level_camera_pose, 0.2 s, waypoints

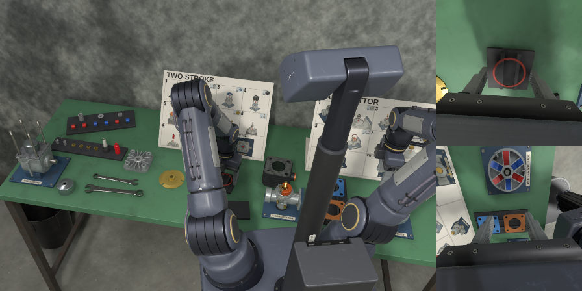R 530 936 886, 0 100 0, -16 0 -99, 56. L 43 1109 1024, 0 100 0, 92 0 -40, 75. Base. Camera 1137, 1 68 73, 100 -2 0
R632734472500600500484500401056 L511777506500600500592500460075 B500500500

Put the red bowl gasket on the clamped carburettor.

L511777506500600500592500460058
